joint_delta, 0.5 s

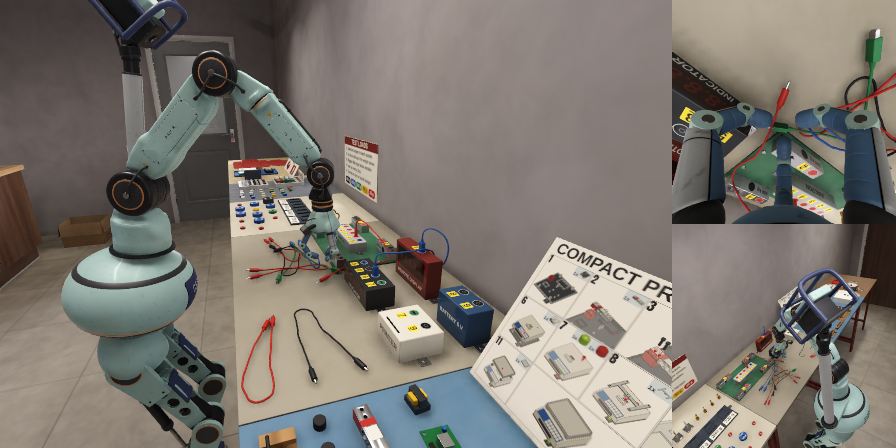R joints 15 28 106 3 39 -122, 454 -129 72, 0 -1 -100, -26 96 -1, 29, tips 0 -23 133, 19 11 133, -20 11 133. Torso joints 287. Base. Camera 242 -1034 499, 25 91 -33, 96 -27 -1

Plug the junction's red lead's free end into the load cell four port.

R498542505503452435501t500499500i500500500m500500500
